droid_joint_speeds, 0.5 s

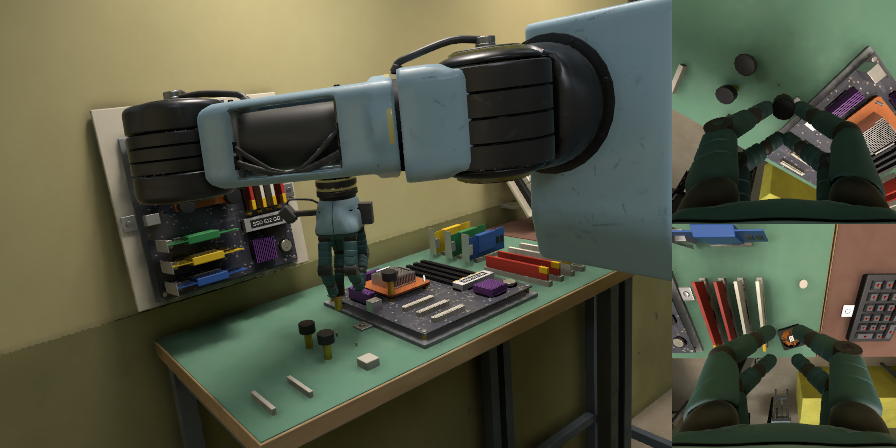R joints 100 82 -96 123 -87 92 -49, 385 -325 126, 0 0 -100, 0 -100 0, 16, tips 19 -16 131, 19 16 131, -19 16 131, -19 -17 131. L joints 89 49 -93 116 -92 87 17, 420 158 81, 0 0 -100, 65 -76 0, 19, tips 19 17 130, 19 -18 131, -19 -6 127, -19 5 127. Torso joints 686. Base. Camera -227 592 350, 82 -54 -22, -57 -82 -11

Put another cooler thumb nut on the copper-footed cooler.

[0.00, 0.00, 0.00, 0.00, 0.00, 0.00, 0.00, 0.86, 0.000, 0.000, 0.000, 0.000, 0.000, 0.000, 0.000, 0.000, 0.000, 0.000, 0.000, 0.000, 0.11, -0.40, 0.04, -0.25, 0.13, 0.05, 1.66, 0.97, 0.000, 0.000, 0.000, 0.000, 0.000, 0.000, 0.000, 0.000, 0.000, 0.000, 0.000, 0.000, 0.000, 0.000, 0.000, 0.000]
